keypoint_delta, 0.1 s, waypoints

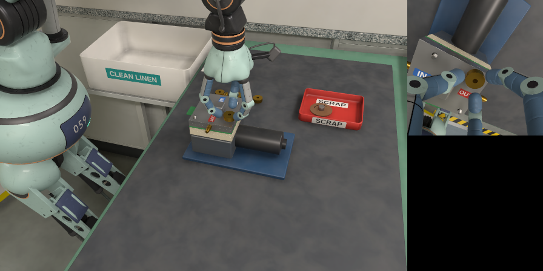R 28 459 608, 0 100 0, -33 0 -95, 30, tips 0 -23 146, 20 12 146, -20 11 146. Base. Camera 603, -4 66 75, 100 6 0

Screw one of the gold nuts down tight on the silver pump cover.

R499500500461500491541500509t500500500i500500500m500500500 B500500500
